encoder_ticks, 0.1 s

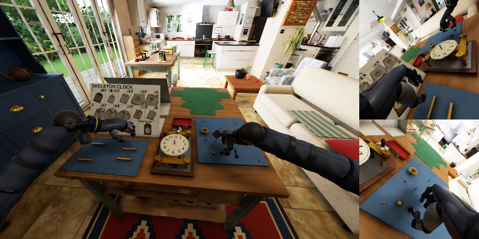R joints 69 52 -72 119 46 -80 64, 534 -187 56, 0 0 -100, 100 2 0, 14, tips 18 27 107, 17 68 108, 6 44 74, -10 40 66, -22 39 60. L joints 27 58 -11 112 84 -68 -18, 519 271 111, 18 -19 -97, -67 70 -26, 25, tips 15 -27 124, 24 -67 125, 6 -67 125, -10 -41 66, -22 -39 60. Torso joints 580. Base. Camera 137 6 513, 80 5 -60, 6 -100 0
2836,2638,1229,3397,2576,1138,2771,14,18,27,107,17,68,108,6,44,74,-10,40,66,-22,39,60,2355,2703,1927,3321,3007,1276,1840,25,15,-27,124,24,-67,125,6,-67,125,-10,-41,66,-22,-39,60,580,0,0,2048

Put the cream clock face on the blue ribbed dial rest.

2846,2637,1236,3397,2590,1127,2766,14,18,26,107,17,68,108,6,44,74,-10,40,66,-21,39,59,2355,2702,1927,3320,3007,1276,1841,26,15,-26,125,23,-67,125,6,-67,125,-10,-41,67,-21,-39,59,580,0,0,2048
